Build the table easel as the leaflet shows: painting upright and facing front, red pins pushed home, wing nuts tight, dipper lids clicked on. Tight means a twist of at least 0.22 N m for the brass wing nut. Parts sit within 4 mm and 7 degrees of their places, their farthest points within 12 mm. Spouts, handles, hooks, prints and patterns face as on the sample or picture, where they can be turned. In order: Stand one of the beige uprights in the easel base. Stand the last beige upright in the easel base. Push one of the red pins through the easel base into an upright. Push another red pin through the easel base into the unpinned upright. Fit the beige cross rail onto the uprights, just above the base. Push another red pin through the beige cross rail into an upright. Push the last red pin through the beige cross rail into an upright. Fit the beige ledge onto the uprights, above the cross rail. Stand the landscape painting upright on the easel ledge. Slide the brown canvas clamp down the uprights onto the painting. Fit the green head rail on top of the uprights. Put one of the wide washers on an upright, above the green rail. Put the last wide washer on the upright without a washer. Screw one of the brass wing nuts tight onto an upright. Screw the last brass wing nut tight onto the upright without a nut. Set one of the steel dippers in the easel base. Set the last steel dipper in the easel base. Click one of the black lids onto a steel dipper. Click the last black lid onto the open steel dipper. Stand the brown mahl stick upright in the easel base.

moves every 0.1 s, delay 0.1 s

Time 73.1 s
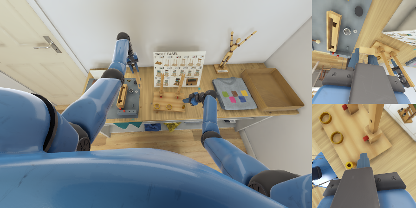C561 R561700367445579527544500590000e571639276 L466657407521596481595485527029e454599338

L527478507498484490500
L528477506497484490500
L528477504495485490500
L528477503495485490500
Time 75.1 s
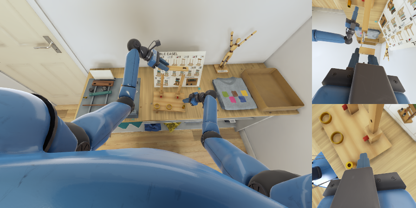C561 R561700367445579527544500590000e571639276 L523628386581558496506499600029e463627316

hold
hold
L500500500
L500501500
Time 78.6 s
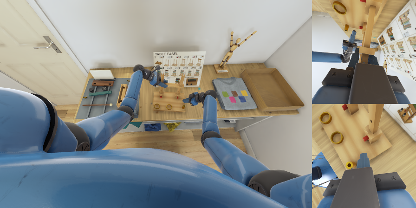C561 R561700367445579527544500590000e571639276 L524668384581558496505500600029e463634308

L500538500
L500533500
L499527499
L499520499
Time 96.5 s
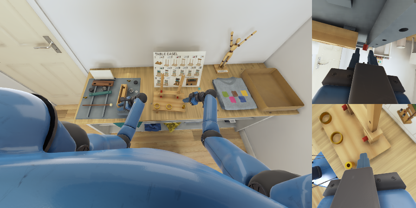C561 R561700368445579527543500590000e572639277 L431695349418557498502500400027e459649273

L500503500
hold
hold
L500500499500500500473
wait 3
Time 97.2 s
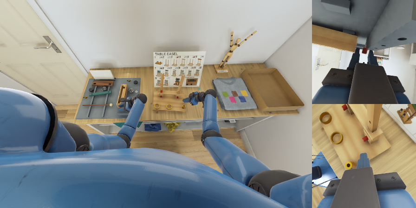C561 R561700368445579527543500590000e572639277 L431697349418558498502500400027e459649274

hold
hold
L500499500
L500493500
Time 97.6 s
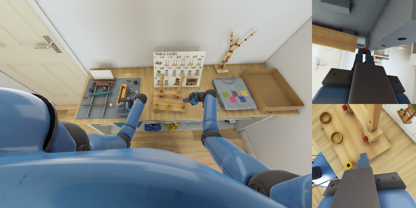C561 R561700368445579527543500590000e572639277 L431697349418558498502500400012e459649274

L500486500
L500477500
L501472500501500500500
L508476502505499497500
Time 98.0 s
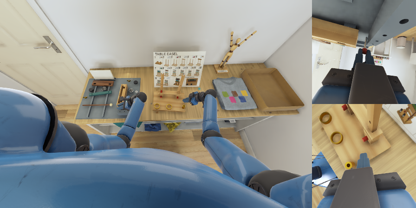C561 R561700368445579527543500590000e572639277 L431692349418558498502500400012e458649273

L516484505509498494500
L522497507511497491500
L526509508513496489500
L530514507513494489500
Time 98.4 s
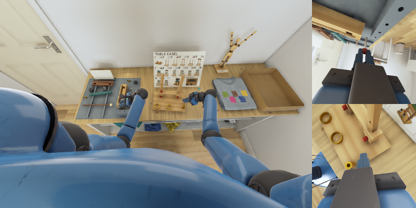C561 R561700368445579527543500590000e572639277 L438684351424564503505511401012e459649272

L531513506513493488500
L532510505512493488500
L534508505511492488500
L536504505511491488500
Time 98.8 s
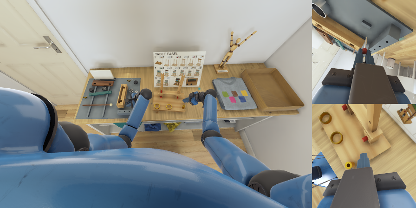C561 R561700368445579527543500590000e572639277 L451690353435575510518529406012e460649273

L537501504510490488500
L538499504510489488500
L539497504510489488500
L540495504509489488500
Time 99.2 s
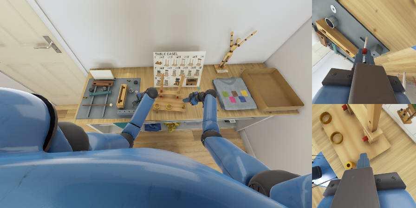C561 R561700368445579527543500590000e572639277 L468691355447584514538538416012e463648276

L540494505509489488500
L540496505509489488500
L540497505509489488500
L539498505509490488500
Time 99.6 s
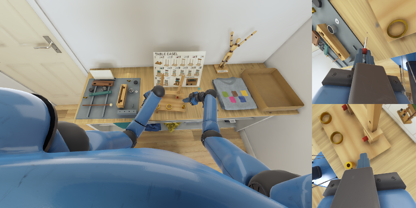C561 R561700368445579527543500590000e572639277 L485689358460590519559541430012e468646279

L539500505509490487500
L538501505509490487500
R500500500 L537502506509490487500
R500505500500501500500 L536501506509490487500
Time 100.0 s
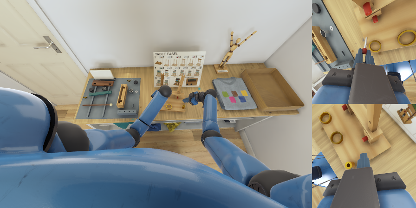C561 R561700368445579527543500590000e572639277 L503688360474593526576537446012e471645281

R499510500 L537500505510490487500
R499512498 L536499505510490487500
R500512497501500500500 L536499504509490488500
R500511496 L536496503509490488500
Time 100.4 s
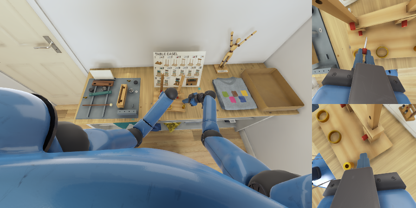C561 R560704368445579527544500590000e572638277 L519689362487592537589527464012e475644281

R500513495 L536494504509490488500
R500514494 L537493505509490487500
L538494505509490488500
L536497506508490489500
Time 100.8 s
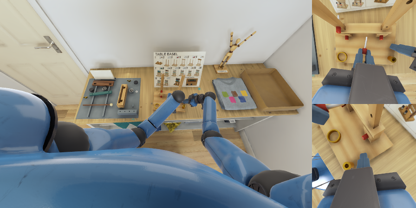C561 R561704368444578530544498590000e572639277 L535686365497588548597514482012e480643282

L532501507507492490500
L521506508505495493500
L510509508
L503507506501500499500
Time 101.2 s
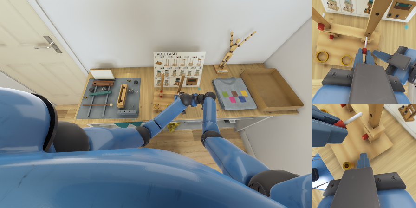C561 R561704368444577530544498590000e572639277 L548686367502582557600501495012e485641283

L501503504
hold
hold
hold
L501501501
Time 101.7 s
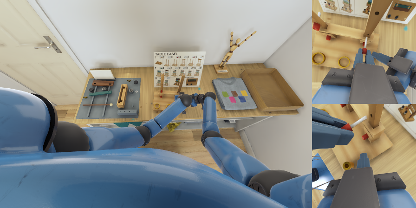C561 R561704368444577530544498590000e572639277 L549688368503581558600500495012e486641283

L502502502
hold
L502501502
hold
hold
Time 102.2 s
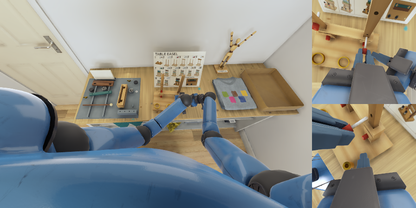C561 R561704368444577530544498590000e572639277 L549688368503581558600500495012e486640284

hold
L501501502498500500500
L501501503497499500500
L501501505
L501501507499500501500
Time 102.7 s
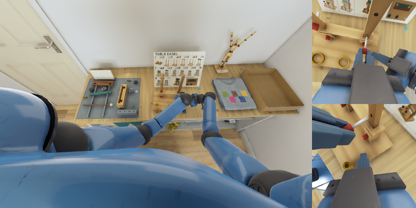C561 R561704368444577530544498590000e572639277 L549688368503582557600499495012e487640285

L501501509
L502501509499500500500
L502501510
L501501512
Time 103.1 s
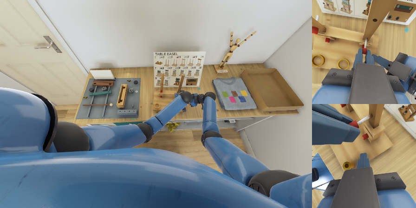C561 R561704368444577530544498590000e572639277 L549688371502583556600500495012e488639287

L501501515
L502501517
L502501519
L502501519
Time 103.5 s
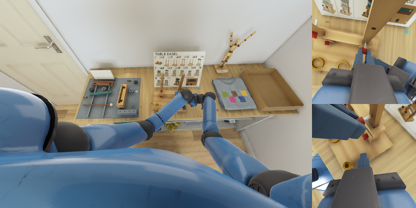C561 R561704369444577530544497590000e572639278 L550688375502584554600500495012e490637290

L501501518
L501501516
L501500512
L501500510
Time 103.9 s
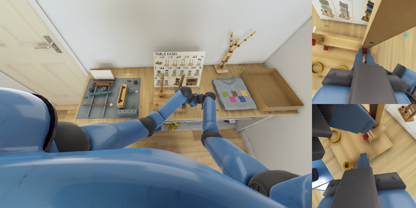C561 R561704369444577530544497590000e572639277 L550688379502584554600500495012e491635293

hold
hold
R500513495 L501500507
R500512497 L501500505501500500515
R500511498
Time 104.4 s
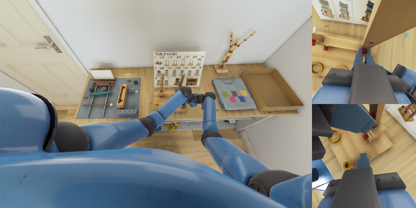C561 R561704369444577530544497590000e572639278 L550688380502584554600500495012e491635293

R500510499 L501500504
L501496500
L501490494
L499483484
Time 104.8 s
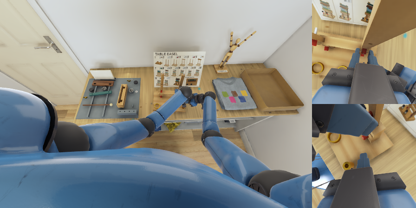C561 R561704368444578528544499590000e572638278 L550687378503584555600500495027e491635292

R500509499 L495476480500499499500
R500504499 L481473488500496496500
R500498499 L466473499500493494500
R500492499 L457474506500492493500
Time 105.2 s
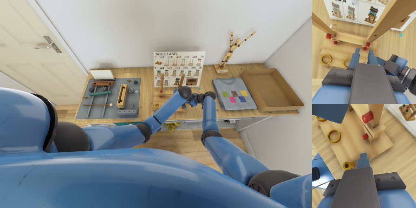C561 R561704368444578528544499590000e572639278 L546677372504583555600497498027e485640286

R499487500 L453475508501491493500
R499491499 L452473506501491493500
L454472503501491493500
L455471502501491493500
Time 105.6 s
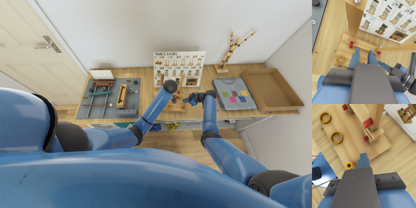C561 R561700367445579528544499590000e571639276 L523664374506582557598485512027e475644282

L455471502501491493500
L455471503501490493500
L455471505501490493500
L455472508502489492500
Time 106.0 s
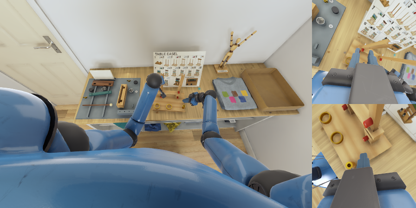C561 R560700367445579528544500590000e571639275 L503651375507580559593473525027e468646280

L455473511502489492500
L454474512501489493500
L455474513501490493500
L458476512501491493500
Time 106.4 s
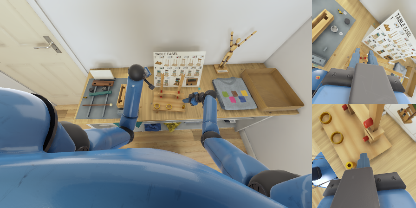C561 R560700367445579528544499590000e571639276 L483639380507578562584462539027e463645285

L463478510501492493500
L473484506501494495500
L484490503501496498500
L493496501
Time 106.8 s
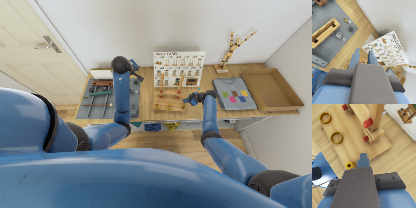C561 R561700367445579528544499590000e571639275 L469630383508577564576454546027e458643291

L498499500500499500500
hold
hold
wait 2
L500499499
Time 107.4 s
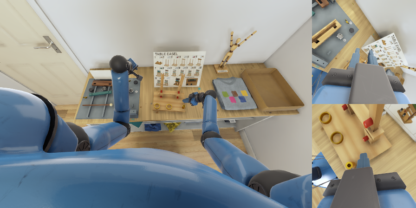C561 R561700367445579528544499590000e571639275 L468630383507577564575454547027e458643291

L499499499
hold
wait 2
B500502501
B498509503
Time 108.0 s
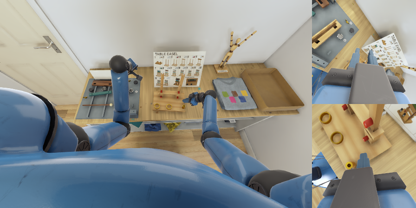C561 R560700367445579528544499590000e571639275 L468630383507577564575454547027e458643291

B495520507
B492530511
L494500499 B491538514
B489544517
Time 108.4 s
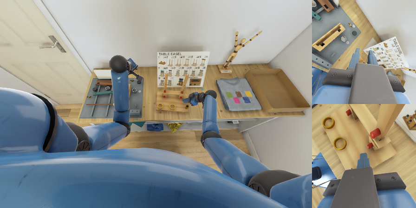C561 R559701367444578528544500590000e569639275 L467630383506577564575454547027e456643291

B488549518
B488550518
B488548518
B488545518
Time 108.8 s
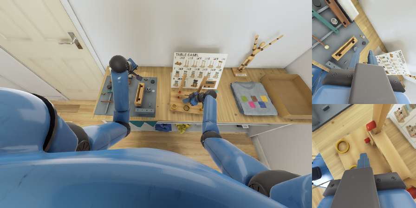C561 R561700367445579527544499590000e572639275 L468630383507577564575454547027e458643291

B490540515
R501499499 B492533512
B494525510
B496516506
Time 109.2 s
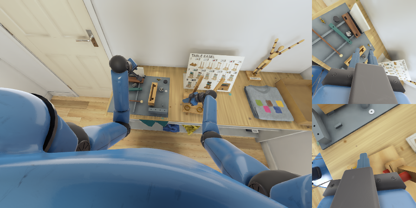C561 R561700367445579528544499590000e573639276 L468630383507577564575453547027e459643292

hold
hold
hold
hold
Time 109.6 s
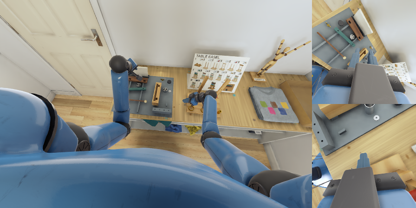C561 R561700367445579528544499590000e572639275 L468630383507577564575454547027e458643291

hold
hold
hold
hold
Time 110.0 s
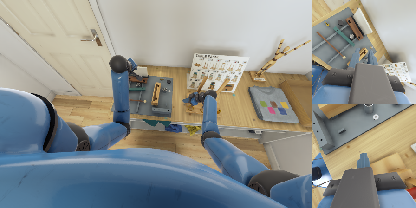C561 R561700367445579528544499590000e571639275 L468630383507577564575454547027e458643291

hold
hold
R498500500501499498540
R495500501502497496540
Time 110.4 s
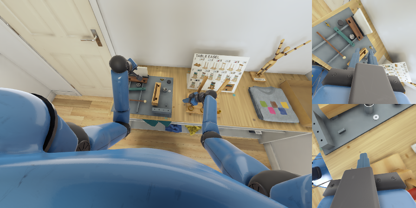C561 R560700367445579528544500590000e571639275 L468630383507577564575454547027e458643291

R492500502504494493540
R490501503505492490540
R488501503506490488540
R487501504507489487533
